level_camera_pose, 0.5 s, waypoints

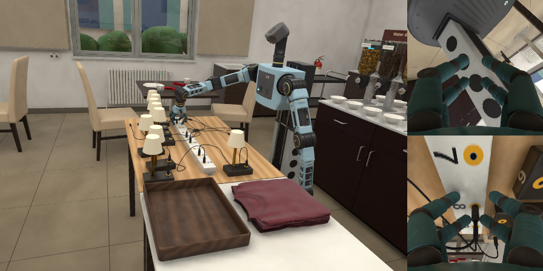R -130 611 1832, -10 94 33, -96 0 -30, 39, tips 18 -28 131, 19 27 131, -19 14 125, -19 -14 125. L 583 958 1542, -12 63 76, -78 -53 32, 17, tips 19 17 131, 19 -17 131, -19 -16 131, -19 17 131. Base. Camera 1465, 2 36 93, 100 -7 0
R467653708490594533404500470039t500500500i500500500m500500500r500500500 L646739635488563576422447532017t500500500i500500500m500500500r500500500 B500500500

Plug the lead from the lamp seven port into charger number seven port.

R468645705490594532404500471038t500501500m500512505r500487506 L646739635488563576422447532018t500500499i500499499
